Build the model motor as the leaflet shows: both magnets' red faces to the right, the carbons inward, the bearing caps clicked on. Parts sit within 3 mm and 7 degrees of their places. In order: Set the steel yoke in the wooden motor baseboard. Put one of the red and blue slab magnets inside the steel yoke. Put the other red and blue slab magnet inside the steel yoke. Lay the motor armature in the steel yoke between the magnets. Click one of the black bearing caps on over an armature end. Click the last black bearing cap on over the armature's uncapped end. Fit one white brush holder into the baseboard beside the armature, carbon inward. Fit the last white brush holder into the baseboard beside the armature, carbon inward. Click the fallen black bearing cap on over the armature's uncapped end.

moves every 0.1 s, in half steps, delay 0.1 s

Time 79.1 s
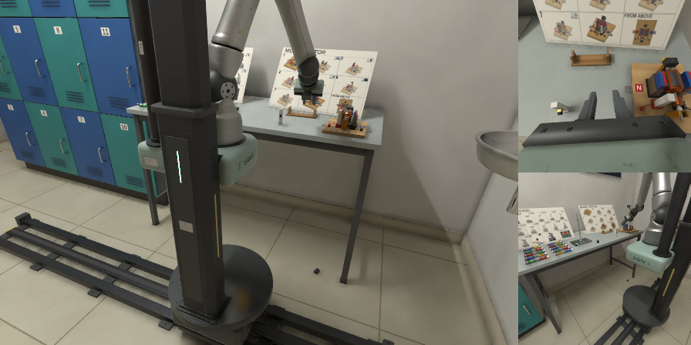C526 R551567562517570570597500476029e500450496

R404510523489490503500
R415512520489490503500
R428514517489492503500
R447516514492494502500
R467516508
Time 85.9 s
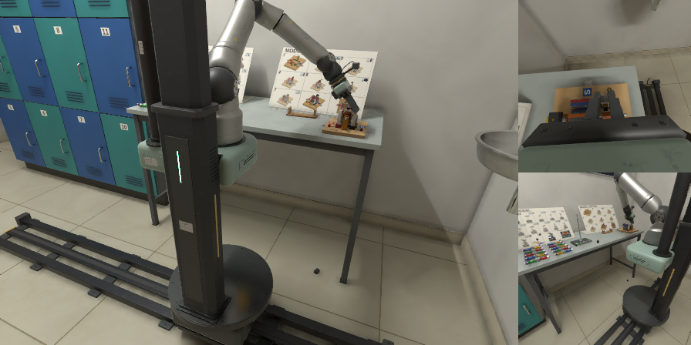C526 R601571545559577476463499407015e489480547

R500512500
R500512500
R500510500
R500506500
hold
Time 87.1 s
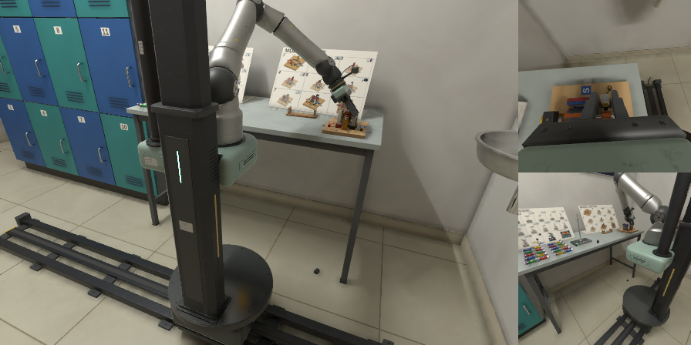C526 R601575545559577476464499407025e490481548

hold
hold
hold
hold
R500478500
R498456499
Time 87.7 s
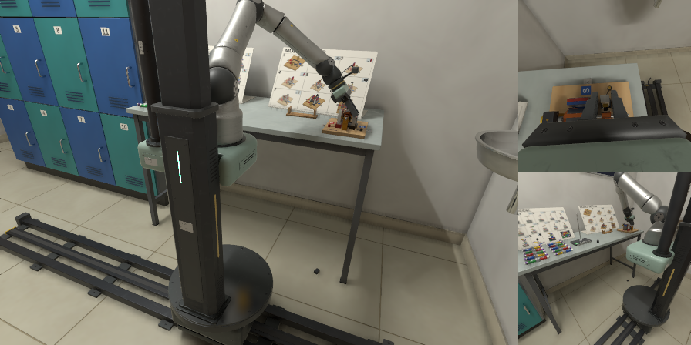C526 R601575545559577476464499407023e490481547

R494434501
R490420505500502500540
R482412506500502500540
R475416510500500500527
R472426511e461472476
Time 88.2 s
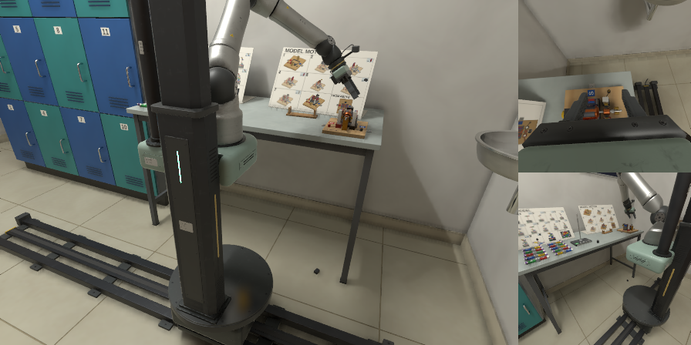C526 R597554546559577476464499407070e484472540

R474440512
R479458511
R485470505
R493486503
R499496502
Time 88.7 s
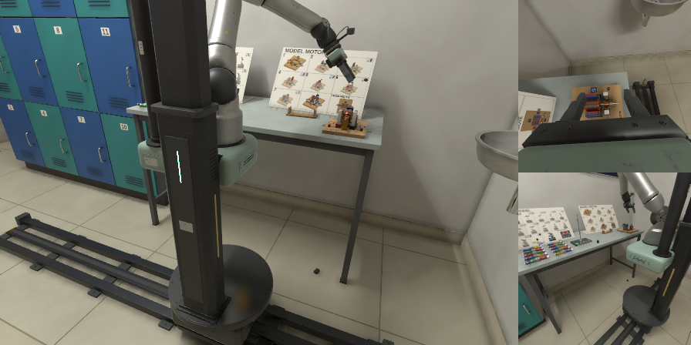C526 R592541548559577476464499407070e476466535

hold
R500500500
hold
Re509488485
Re519478469
Re524476465
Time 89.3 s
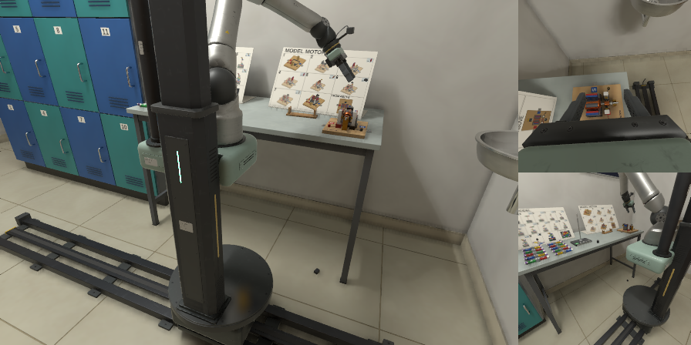C526 R592541548559577476464499407070e477464534

Re525476464
Re526478465
Re526482465
R493502500502498501500e520480463
R472502499502490504500e504474455
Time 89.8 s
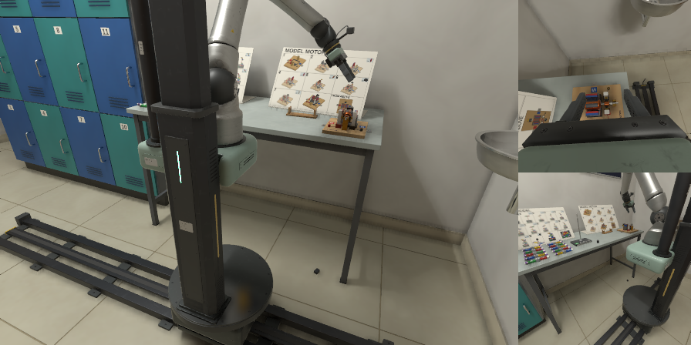C526 R591541548559577476464499407070e484458524

R448504501501482506500e485470448
R424506505502476508500
R408508504503472511500
R399508504502468513500
R397510503502466513500
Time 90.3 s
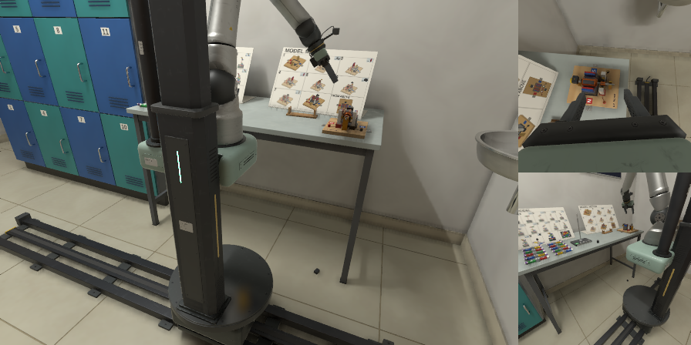C526 R573542549557582490484499401070e480450508

R397510503502468513500
R397510503499468513500
R397510503499468513500
R397508503499468513500
R396508502497466512500
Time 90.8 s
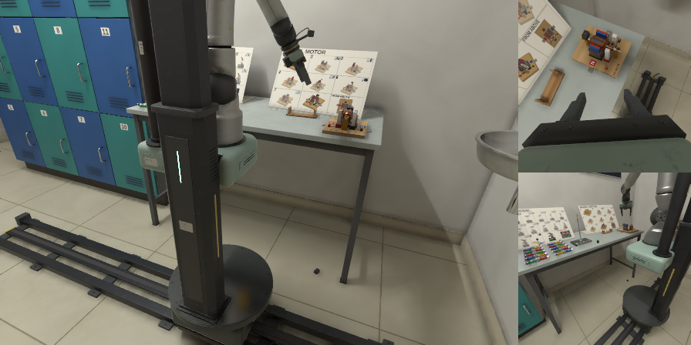C526 R544545550548588507516500401070e475444484

R396510502496466514500
R396508502496468514500
R396508502494468513500
R395510499494468513500
R397510500493468512500
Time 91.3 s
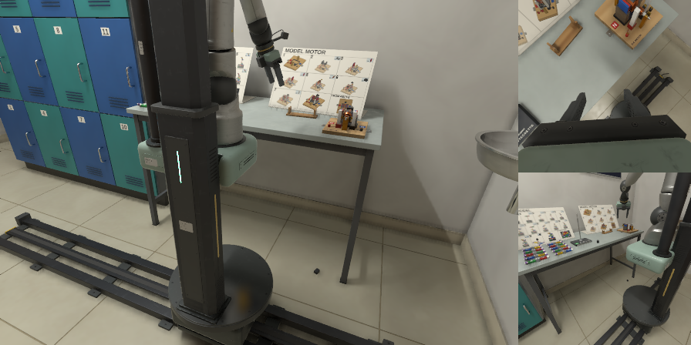C526 R515547550533593517547499412070e476443468

R397508500493468512500e514502481
R398508501494468510500e516502486
R411506499494472510500
R426506499493478507500
R444504499494484506500
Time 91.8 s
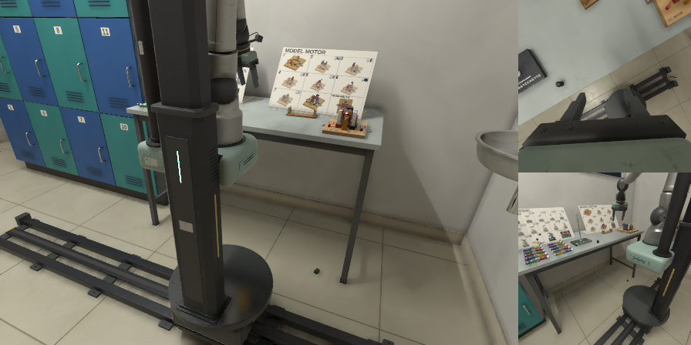C526 R488549550520596519570500429070e479444463

R465504500497488505500
R483502501
hold
hold
hold
R480492502504496498500
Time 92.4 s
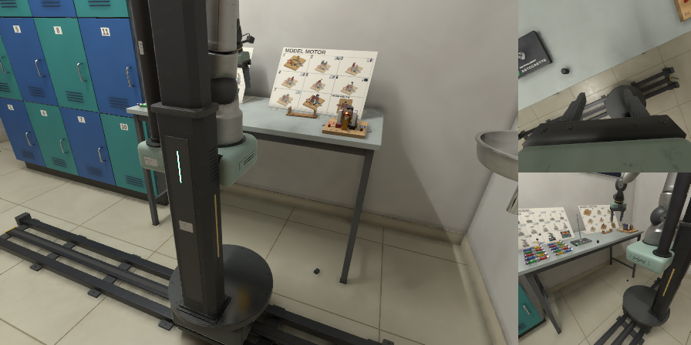C526 R482550550516597518575500434070e479444464

R455486501507490493500
R427494500512482488500
R407504502516478489500
R400510502519476488500
R397514500519476488500
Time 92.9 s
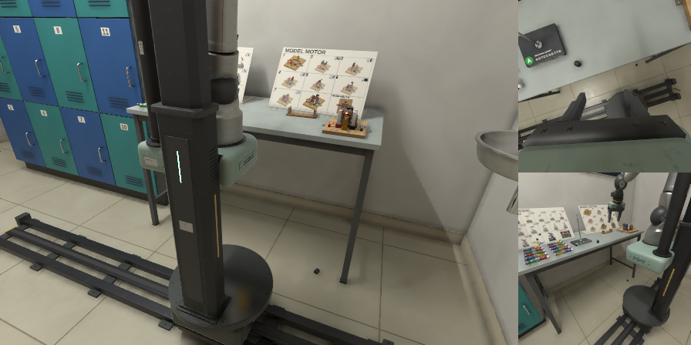C526 R467549551520594529582500443070e478444462

R395518499520476491500
R395518499520476491500
R396518497520476494500
R395518499520478494500
R396520497520478494500
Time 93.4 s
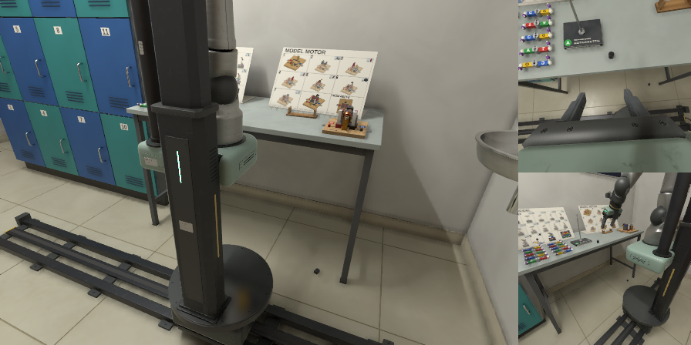C526 R438553550520584551593499464070e470443470

R393520498521476496500
R396520497523476498500
R394520496523476498500
R393522495523476498500
R394522496523476498500e416530549
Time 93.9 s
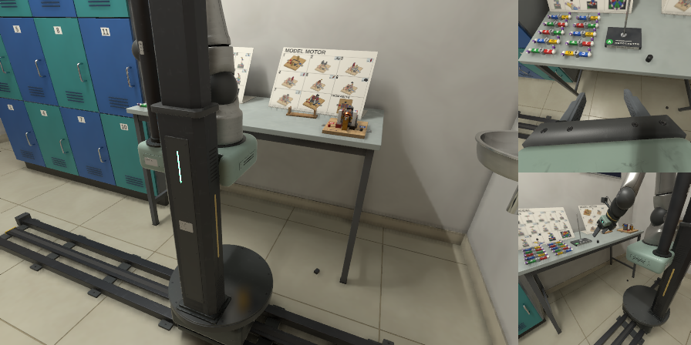C526 R409559550511570570599500485070e453445488

R394522496523476500500
R395522494522474502500
R395526494522476502500
R398528494522476502500
R409528496520478503500
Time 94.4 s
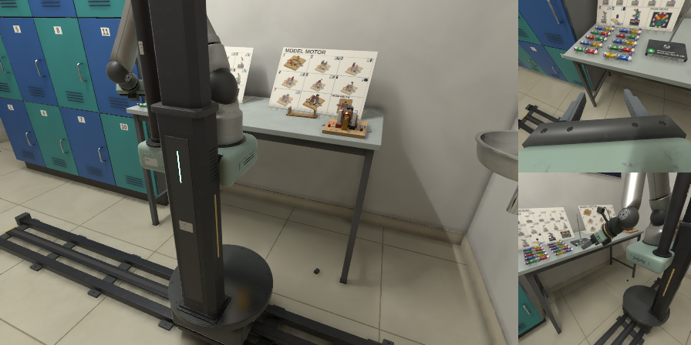C526 R379565548493553584600500508070e430456500

R425528496517482503500
R447528498512488503500
R471524498506492501500
R487512499
R497504501502498501500
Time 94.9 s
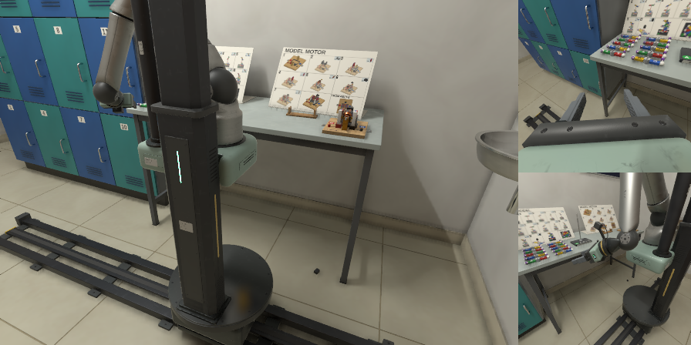C526 R361573547479541589597500523070e414468504

hold
hold
R513490498498512499500
R526480500497524498500
R538486500494536499500
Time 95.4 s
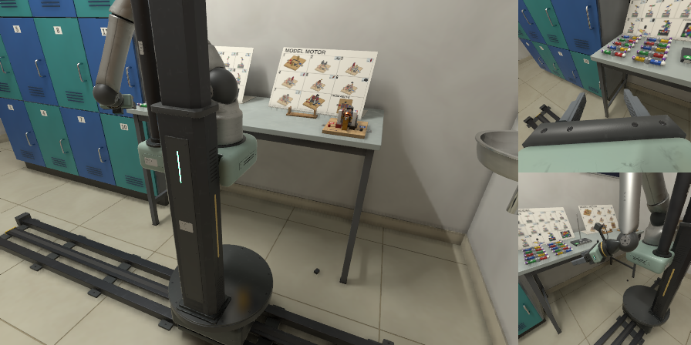C526 R361572547482541589598500520070e413468504

R549500500493546500500
R554510496493552500500
R555512494493554500500
R555516494493554500500
R556518492493552503500
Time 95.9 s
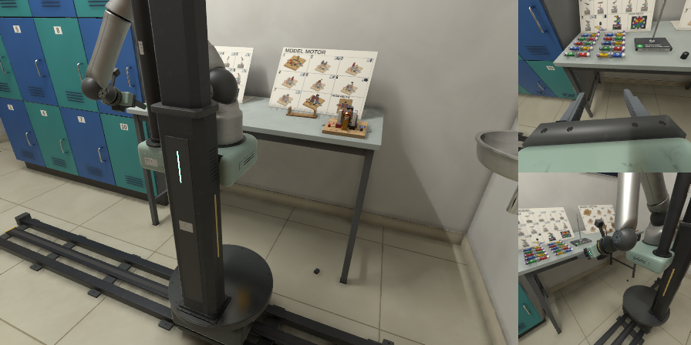C526 R374572546520547586597500477070e412469504

R556520492493552503500
R555520491493554503500
R553524490493554503500
R550526491494552506500
R544530490494546506500
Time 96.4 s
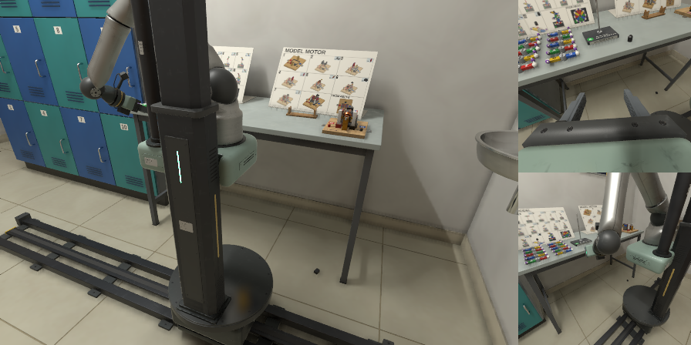C526 R390578544557553562574500432070e410474511

R539530491495540504500
R526530492498528503500
R515528498499516502500
R506518499500508500500
hold
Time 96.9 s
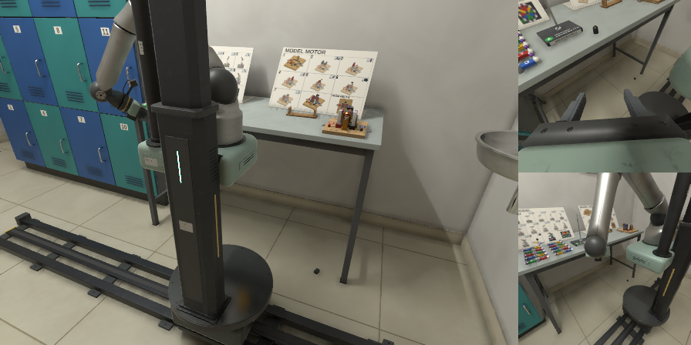C526 R399586542572557540548500413070e410479517

hold
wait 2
R500502500
R500508500e502508501
R500516500e503516499
R502522501e501522498
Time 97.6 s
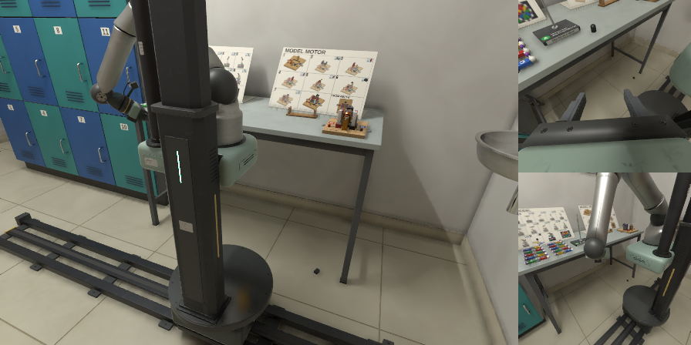C526 R399588542572557539547500412070e409481518

R500528500e501526498
R500534500e500534500
R500540500e500538500
R500544500e499542502
R500550500e496546502
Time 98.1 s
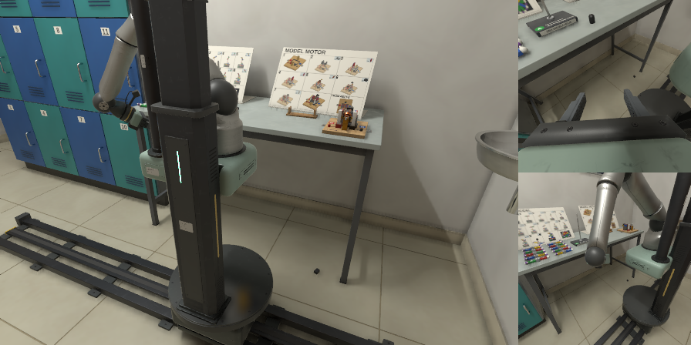C526 R399596542572557539547500412070e409489518

R500548500e497544501
R500542500e500542500
R500542500e500542500
R500542500e500540500
R500540500e500540500
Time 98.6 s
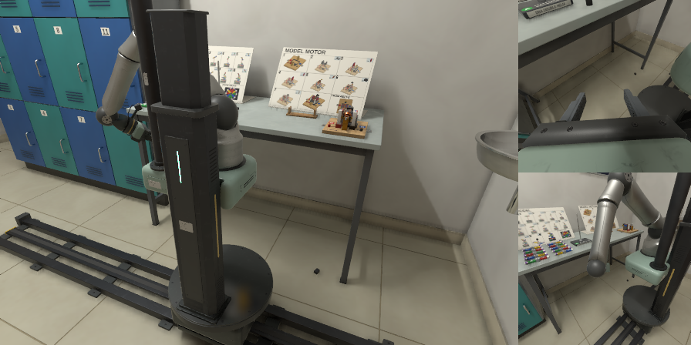C526 R399609542572557539547500412070e408502518

R500538500e503538499
R500542500e500542500
R500540500e500540500
R500538500e502538501
R500540500e500540500
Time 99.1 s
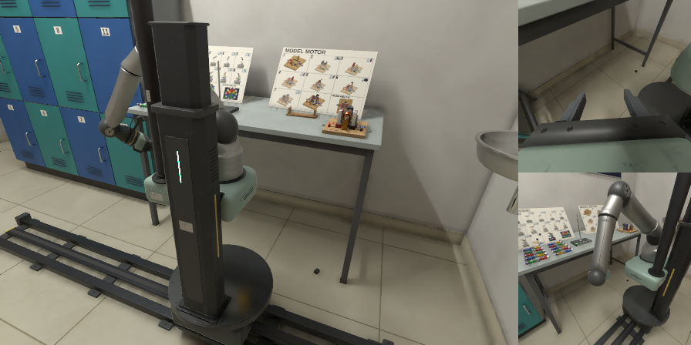C526 R399621542572557539547500412070e408513518

R500542500e500540500
R500538500e500538500
R500538500e500536500
R500534500e503534499
R500538500e500538500
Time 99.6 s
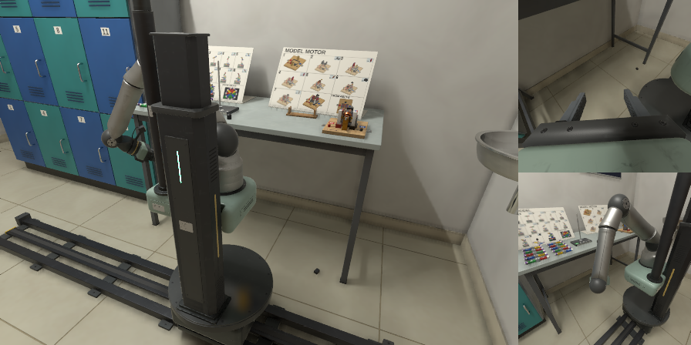C526 R399632542572557539547500412070e408524518

R500538500e500538500
R500538500e501538498
R500540500e503540499
R500544500e500544500
R500542500e500542500
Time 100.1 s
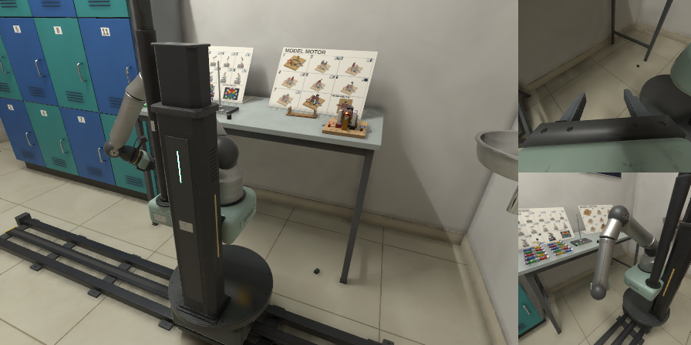C526 R399642542572557539547500412070e409535518

R498542499e500542500
R500544500e500542500
R500542500e502540501
R500540500e502540501
R500540500e500540500
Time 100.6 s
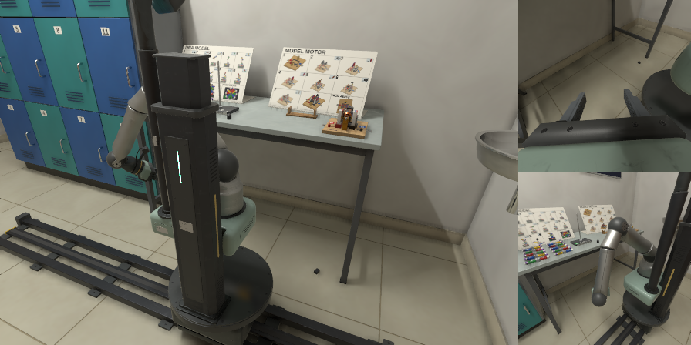C526 R399654542572557539547500412070e408547518

R500542500e500540500
R500540500e500540500
R500540500e501538498
R500540500e500540500
R500542500e500540500
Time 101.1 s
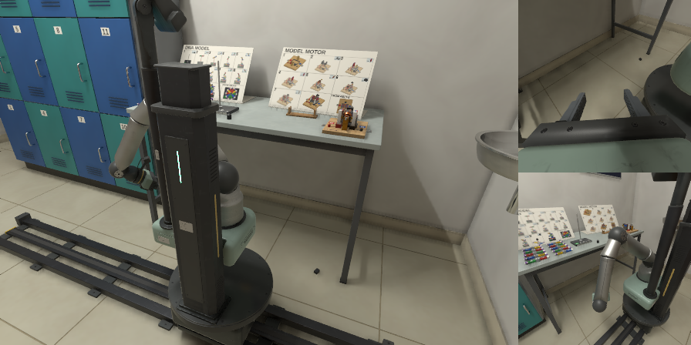C526 R399666542572557539547500412070e408558518

R500540500e500540500
R500540500e502540501
R500540500e502540501
R500540500e501540498
R500538500e501538498
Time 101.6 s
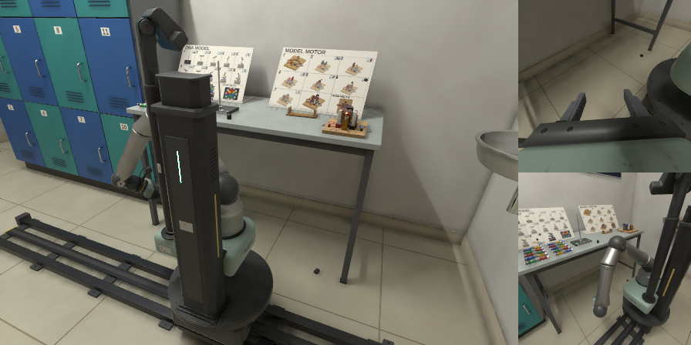C526 R399677542572557539547500412070e408570518

R500534500e503536499
R500528500e507530497
R500522500e504524498
R500514500e503514499
R500510500
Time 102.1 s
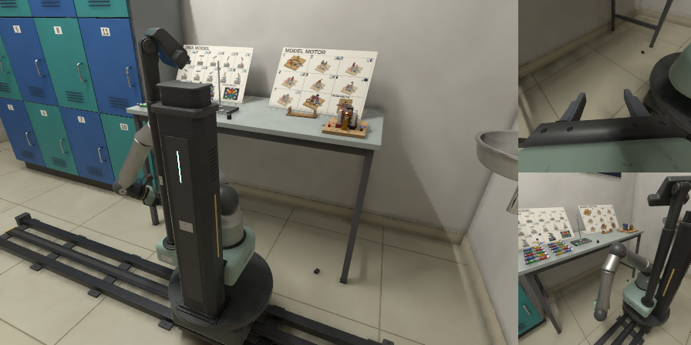C526 R399685542572557539547500412070e409579518

hold
R500502500
hold
hold
R507526504499500502500
R516554512498502503500
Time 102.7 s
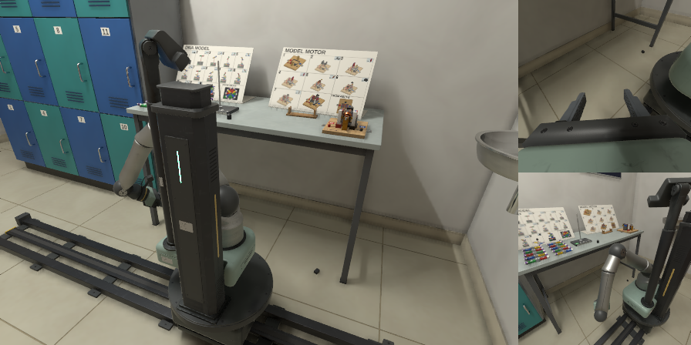C526 R399687542572557539547500412070e409580518

R525578520497504505500
R530592523498506508500
R535598526498508508500
R539598529496508507500
R542598531496508507500
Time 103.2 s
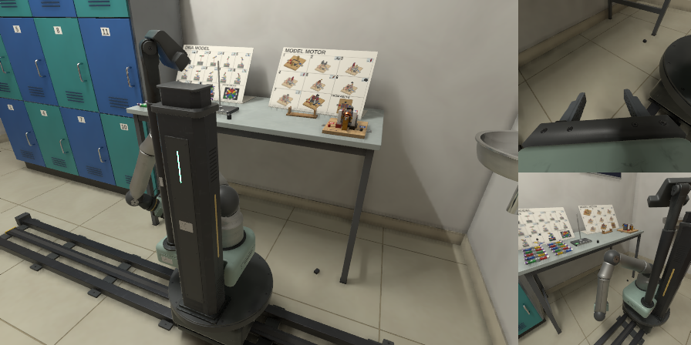C526 R406708547571562534543500410070e406592526

R547594531498508508470
R552592534498510508500
R553588535498510508500
R559584534498512508500
R563580534498512508500
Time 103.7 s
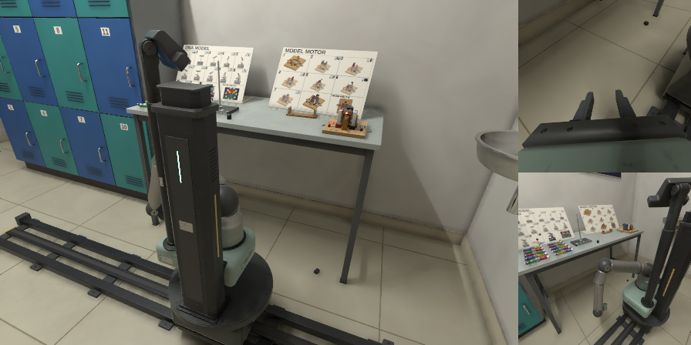C526 R420734556570567526535500406040e407609538

R569578533499512506500
R573574531499514506500
R578570529499514506500
R582566527499514506500
R586562525499514506500e552550541
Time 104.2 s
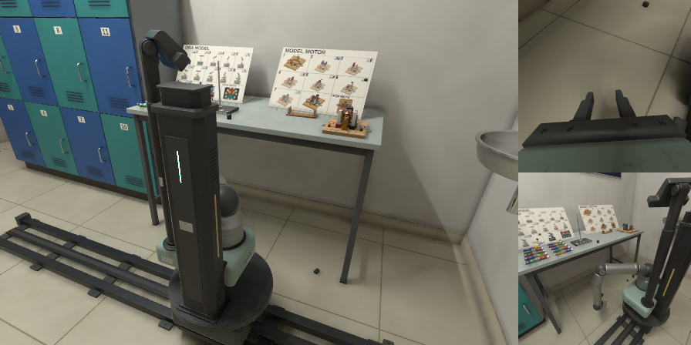C526 R439755565569571515522500402040e415625550

R590556522500516504500e558546540
R595544521500518504500
R601534520500520504500
R604524515500520504500
R606516511501522503500
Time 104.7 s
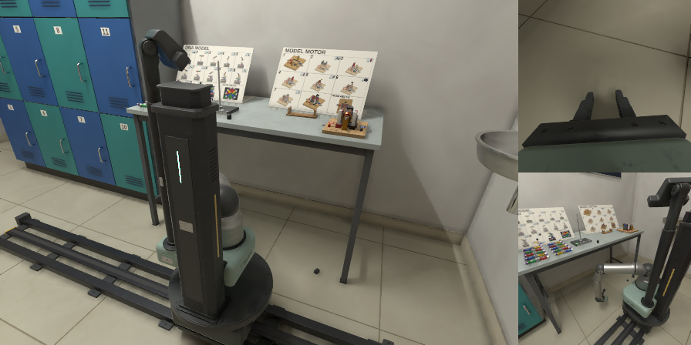C526 R465769571567574503506499400040e431636561

R606510504501524503500
R607510498501526503500
R608508492501526503500
R607508483501526503500
R607506479500526500500
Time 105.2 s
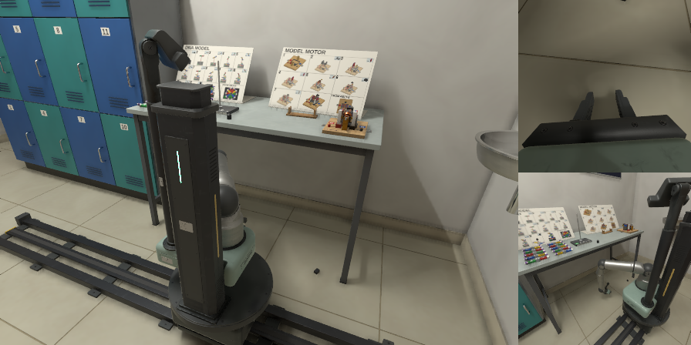C526 R495773571564576488482500402040e453639568

R605504475500524500500
R603502470502524501500
R602502464502522501500e595502498
R603500462500522500500e596504493
R602498460500520500500e585502489
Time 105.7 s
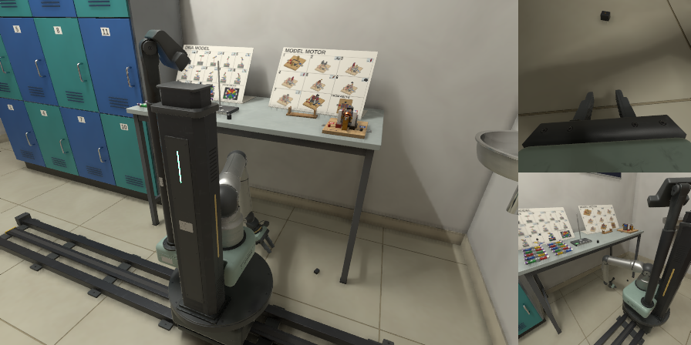C526 R524774564559577474460500409040e478640569

R601498459500520500500e582504485
R599498458500520500500
R599498453500518500500
R600494456500516500500
R596496451500516500500
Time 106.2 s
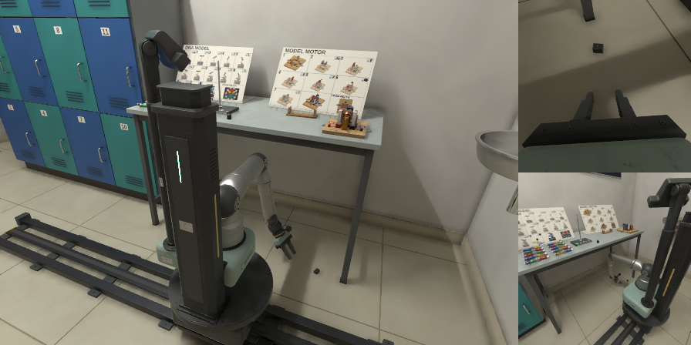C526 R553773552553577463443500418040e501641564

R594494450500516500500
R585494454500514500500
R571494457500512500500
R553496467500508500500
R537498478500506500500
